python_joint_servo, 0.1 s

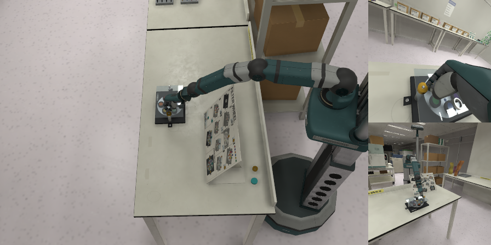R joints -5 83 49 6 30, 822 98 983, 11 31 -94, 95 -31 1, 0, tips 11 54 116, 16 57 123, 7 45 62. Torso joints 899. Base. Camera 340 1030 2565, 21 -48 -85, -95 -31 -6
arm.servo_j([-0.091, 1.451, 0.858, 0.107, 0.520])
arm.gripper.move(0.000)
arm.move_thumb(0.011, 0.054, 0.116)
arm.move_index(0.016, 0.057, 0.123)
arm.move_middle(0.007, 0.045, 0.062)
torso.move(0.899)
base.move(0.000, 0.000, 0.000)

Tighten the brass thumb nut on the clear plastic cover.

arm.servo_j([-0.102, 1.408, 0.911, 0.097, 0.523])
arm.move_thumb(0.016, 0.040, 0.122)
arm.move_index(0.017, 0.053, 0.122)
arm.move_middle(0.007, 0.044, 0.066)
